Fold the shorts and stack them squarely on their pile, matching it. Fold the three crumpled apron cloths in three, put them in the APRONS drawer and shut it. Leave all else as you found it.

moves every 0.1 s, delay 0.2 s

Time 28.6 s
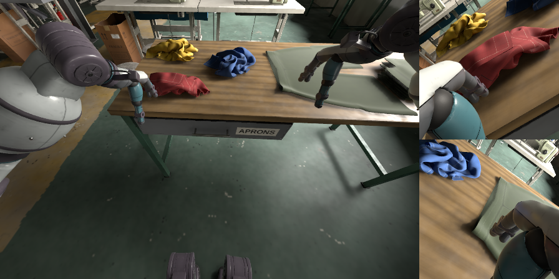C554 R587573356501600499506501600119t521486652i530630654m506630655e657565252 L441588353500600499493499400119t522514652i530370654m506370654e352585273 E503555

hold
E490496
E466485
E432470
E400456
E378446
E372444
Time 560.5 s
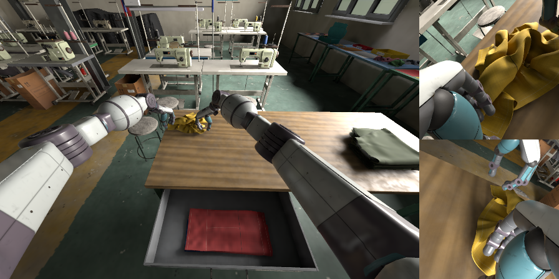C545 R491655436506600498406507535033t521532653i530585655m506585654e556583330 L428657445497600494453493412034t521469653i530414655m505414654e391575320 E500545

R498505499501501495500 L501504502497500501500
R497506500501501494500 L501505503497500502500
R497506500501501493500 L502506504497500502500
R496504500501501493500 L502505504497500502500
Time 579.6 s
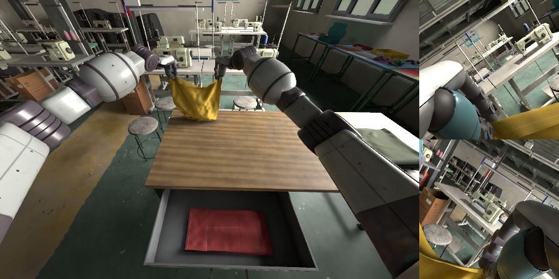C545 R514578469482589542465455582000t517552652i530560654m503560654e587570329 L448579470509589544480545413000t517447650i530435653m505431655e386557322 E500545

R512468515504504500500 L510469515504498500500
R512467515503504501500e496479506 L510466516504498500500e517483511
R513466515503504501500 L511466515503498500500e518481511
R513467515503504501500 L511467515503498500500e520482511
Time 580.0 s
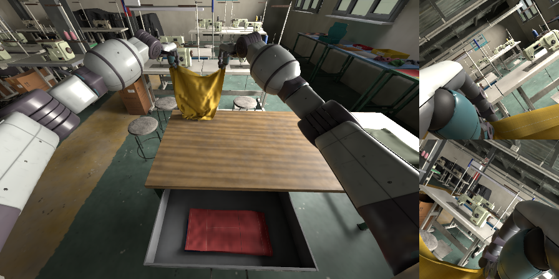C545 R519566475483587546469451582000t517552652i530560654m503560654e586565330 L452567475509587548483549414000t517447650i530435653m505431655e391553325 E500545

R513468516504503501500 L512468516503498500500e522484510
R514467517504503501500 L512467517504498499500e523483510
R514469516503504500500 L512468516504498499500
R513467516503504500500 L511468516504498500500
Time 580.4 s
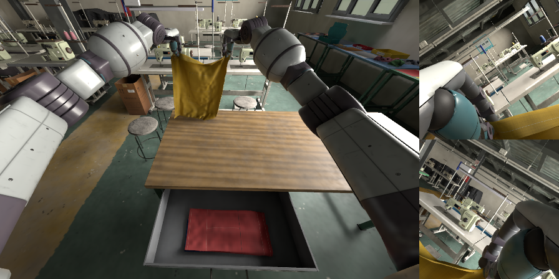C545 R524552481484585550474447581000t517552652i530560654m503560654e583555333 L456553482509585551485552416000t517447650i530435653m505431655e400545330 E500545

R512471514503504501500 L511470514
R511475513503503501500 L510475513503499500500
R509481510503502500500 L508480510
R506486508502502500500 L505486508502498500500
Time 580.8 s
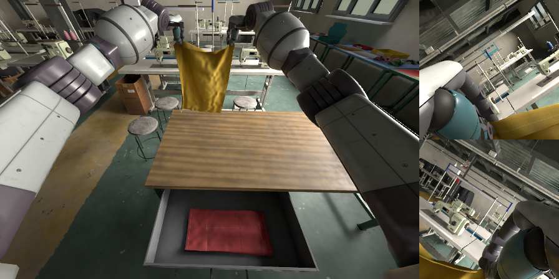C545 R530540488485583554479444580000t517552652i530560654m503560654e578546335 L461541489508583555487555418000t517447650i530435653m505431655e410538334 E500545

R503492504 L503492504
hold
R500500500
hold
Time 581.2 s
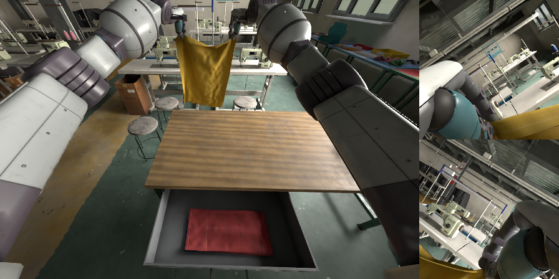C545 R532535490486582556480443579000t517552652i530560654m503560654e575541335 L463536491508582557489557419000t517447650i530435653m505431655e417534335 E500545

hold
hold
hold
hold
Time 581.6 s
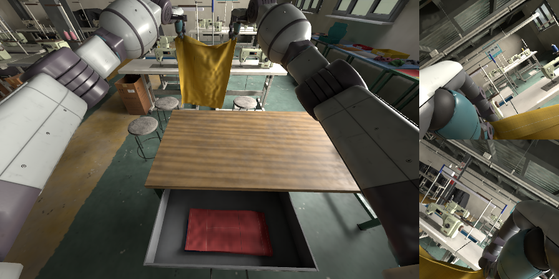C545 R532535490486582556480442579000t517552652i530560654m503560654e575541336 L463536491507582557489557419000t517447650i530435653m505431655e417534335 E500545

hold
hold
hold
hold
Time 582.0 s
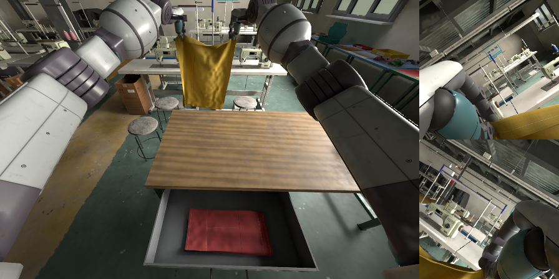C545 R532535490486582556480442579000t517552652i530560654m503560654e575541336 L463536491507582557489557419000t517447650i530435653m505431655e417534335 E500545

hold
hold
hold
hold
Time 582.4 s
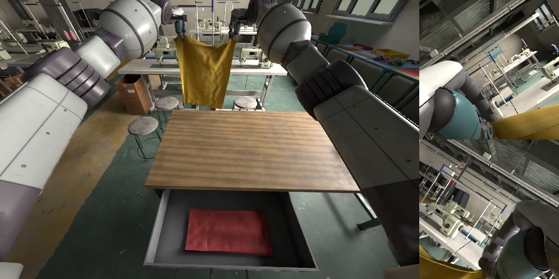C545 R532535490486582556480442579000t517552652i530560654m503560654e575541336 L463536491507582557489557419000t517447650i530435653m505431655e417534335 E500545

hold
hold
hold
hold
